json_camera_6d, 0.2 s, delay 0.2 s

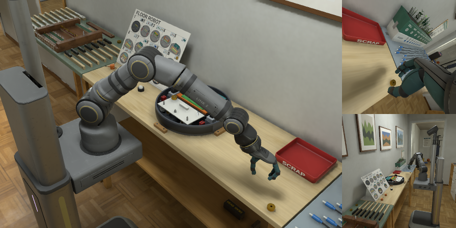R 289 189 1131, -2 82 58, 95 21 -25, 38, tips 13 14 104, 20 65 105, 5 65 105. Base. Camera 922, 1 -81 -59
{"arm": {"position": [0.289, 0.189, 1.131], "rotation": [0.324, -0.541, 0.776, 0.946, 0.206, -0.250], "gripper": 0.038, "thumb": [0.013, 0.014, 0.104], "index": [0.020, 0.065, 0.105], "middle": [0.005, 0.065, 0.105]}, "base": [0.000, 0.000, 0.000]}

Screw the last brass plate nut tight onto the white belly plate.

{"arm": {"position": [0.318, 0.254, 1.108], "rotation": [0.234, -0.569, 0.788, 0.972, 0.143, -0.186], "gripper": 0.039, "thumb": [0.013, 0.014, 0.104], "index": [0.020, 0.065, 0.105], "middle": [0.005, 0.065, 0.105]}, "base": [0.000, 0.000, 0.000]}
